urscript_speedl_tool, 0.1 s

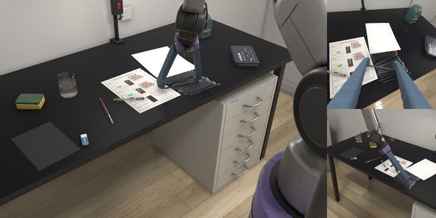R 69 734 1261, -5 85 53, 98 -7 19, 128. Camera 765, 0 58 82, 100 0 0

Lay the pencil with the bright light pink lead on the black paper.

speedl(in_tool([-0.042, 0.008, -0.016, -0.33, -0.04, 0.47]), a=5)
rq_move(83)
